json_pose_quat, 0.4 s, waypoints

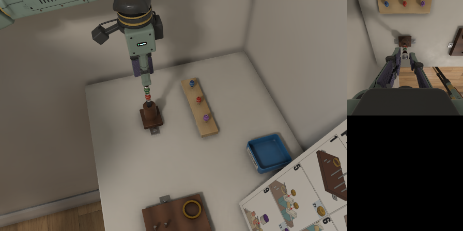R 700 0 972, 0 0 -100, -52 -85 0, 22. Camera 401 -405 1495, 40 43 -81, 70 -72 -4
{"arm": {"position": [0.700, 0.000, 0.972], "rotation": [0.002, 0.963, -0.270, 0.000], "gripper": 0.022}}

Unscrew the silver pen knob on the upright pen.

{"arm": {"position": [0.700, 0.000, 0.973], "rotation": [0.001, 0.963, -0.269, 0.000], "gripper": 0.000}}
